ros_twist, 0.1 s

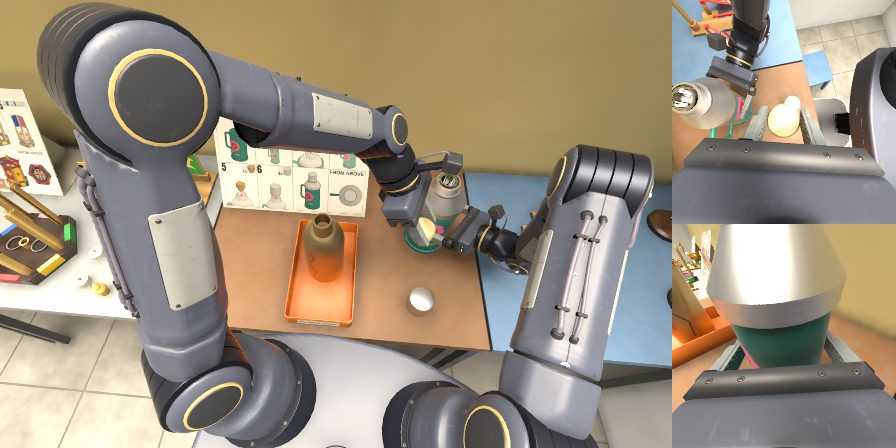R 539 -125 105, 45 85 -27, 88 -47 0, 103. L 382 -77 281, -9 -51 -85, -99 16 1, 45. Base. Head 13 58. Camera 40 15 798, 52 12 -85, 22 -97 0

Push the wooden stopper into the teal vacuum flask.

right_twist: {linear: {x: 0.000, y: 0.000, z: 0.000}, angular: {x: 0.00, y: 0.00, z: 0.00}}
right_gripper: {position: 0.093}
left_twist: {linear: {x: 0.251, y: -0.078, z: 0.100}, angular: {x: 0.03, y: -0.07, z: 0.64}}
left_gripper: {position: 0.035}
cmd_vel: {linear: {x: 0.000, y: 0.000}, angular: {z: 0.00}}
head: {pan: 0.00, tilt: 0.00}
